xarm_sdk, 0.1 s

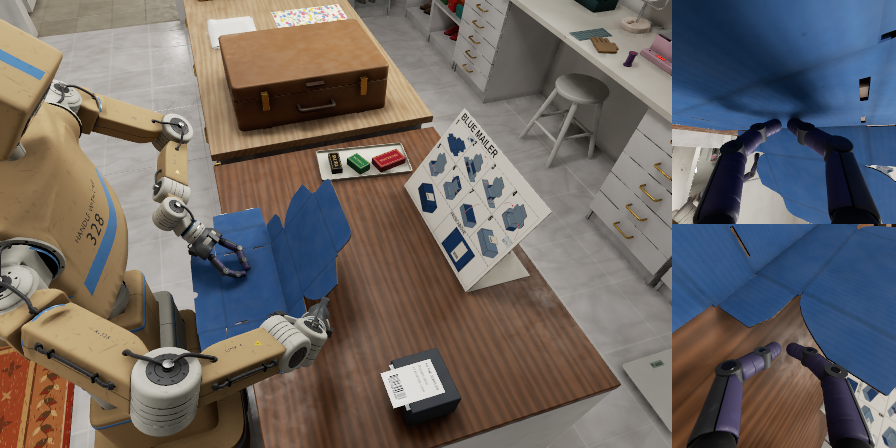R 525 -250 931, 30 62 -73, 49 55 67, 5, tips 0 -11 146, 0 10 147. L 368 -30 878, 62 -46 -63, 53 84 -9, 6, tips 0 12 146, 0 -10 146. Base. Camera 395 -787 1865, 19 64 -75, 96 -28 1
right.set_servo_cartesian([525.4, -250.0, 930.5, 137.2, -8.2, 145.6])
right.set_gripper_position(35)
right.move_thumb(0.0, -11.3, 146.1)
right.move_index(0.0, 10.5, 146.8)
left.set_servo_cartesian([367.6, -30.3, 878.1, -171.8, 50.4, 154.2])
left.set_gripper_position(38)
left.move_thumb(0.0, 11.9, 146.3)
left.move_index(0.0, -10.4, 146.5)
base.move(0.0, 0.0, 0.0)

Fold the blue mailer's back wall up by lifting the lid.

right.set_servo_cartesian([488.6, -263.5, 945.5, 139.1, -2.0, 150.5])
right.set_gripper_position(37)
right.move_thumb(0.0, -11.3, 146.0)
right.move_index(0.0, 10.4, 146.8)
left.set_servo_cartesian([373.6, -21.3, 886.8, -163.3, 47.3, 152.6])
left.set_gripper_position(44)
left.move_thumb(0.0, 12.9, 147.1)
left.move_index(0.0, -10.8, 147.1)
base.move(0.2, 0.0, 0.0)
